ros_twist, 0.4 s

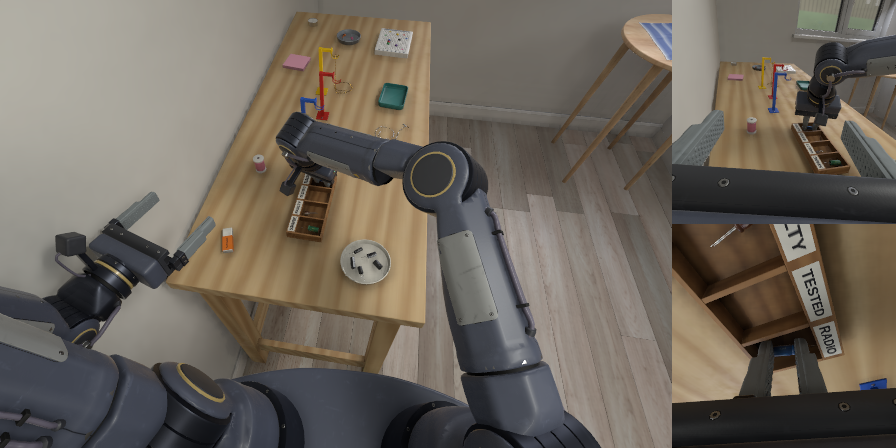R 632 97 24, 35 -14 -93, 38 93 1, 19. L 364 301 216, 93 -35 -7, -35 -94 1, 110. Camera 45 9 681, 57 5 -82, 9 -100 0

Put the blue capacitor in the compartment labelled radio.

right_twist: {linear: {x: 0.001, y: 0.000, z: -0.002}, angular: {x: 0.00, y: 0.00, z: 0.00}}
right_gripper: {position: 0.034}
left_twist: {linear: {x: 0.000, y: 0.000, z: 0.000}, angular: {x: 0.00, y: 0.00, z: 0.00}}
left_gripper: {position: 0.110}
